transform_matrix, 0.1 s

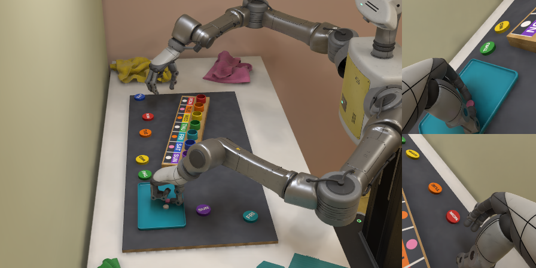R 736 -231 96, -1 1 -100, 91 41 -1, 49, tips 13 18 134, 25 83 135, 7 83 135, -11 43 71. L 743 307 19, 5 -2 -100, -91 42 -6, 4, tips 17 -35 122, 19 -64 124, 7 -47 80, -11 -43 72. Base. Camera 748 1506 1015, -7 -84 -54, -100 8 0
right matrix: -0.409 0.912 -0.010 0.736 0.912 0.410 0.005 -0.231 0.009 -0.007 -1.000 0.096; gripper: 0.049; thumb: 0.013 0.018 0.134; index: 0.025 0.083 0.135; middle: 0.007 0.083 0.135; ring: -0.011 0.043 0.071
left matrix: -0.420 -0.906 0.053 0.743 -0.908 0.419 -0.022 0.307 -0.003 -0.057 -0.998 0.019; gripper: 0.004; thumb: 0.017 -0.035 0.122; index: 0.019 -0.064 0.124; middle: 0.007 -0.047 0.080; ring: -0.011 -0.043 0.072
base: 0.000 0.000 0.000

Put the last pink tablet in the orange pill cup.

right matrix: -0.417 0.909 -0.002 0.764 0.909 0.417 0.003 -0.257 0.003 -0.001 -1.000 0.089
left matrix: -0.420 -0.906 0.050 0.742 -0.908 0.419 -0.022 0.307 -0.001 -0.055 -0.999 0.017; gripper: 0.000; thumb: 0.018 -0.038 0.122; index: 0.019 -0.060 0.124; middle: 0.006 -0.047 0.080
